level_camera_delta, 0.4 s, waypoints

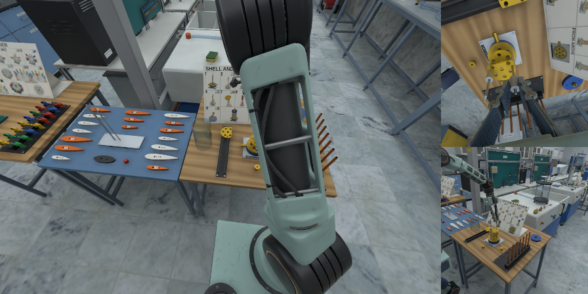R 177 497 528, 34 94 -4, 12 0 99, 17. Base. Camera 704, 0 81 59, 100 0 0

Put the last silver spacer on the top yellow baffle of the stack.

R500549500500500500491 B500500500
